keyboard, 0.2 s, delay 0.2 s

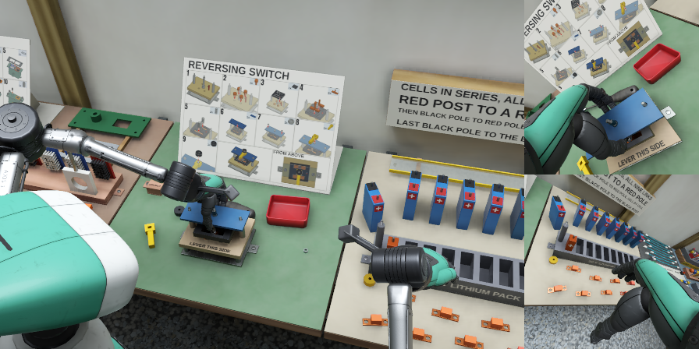R 218 858 585, 0 100 0, 68 0 73, 96, tips 15 -12 123, 21 106 124, 4 106 125, -13 107 122, -28 104 102. L -158 973 895, 0 100 -1, -29 -1 -96, 53, tips 15 -11 124, 24 -80 125, 7 -79 125, -10 -41 58, -21 -41 52. Base. Camera 1926, -4 69 72, 100 5 0

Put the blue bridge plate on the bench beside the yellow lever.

L> r12 x15
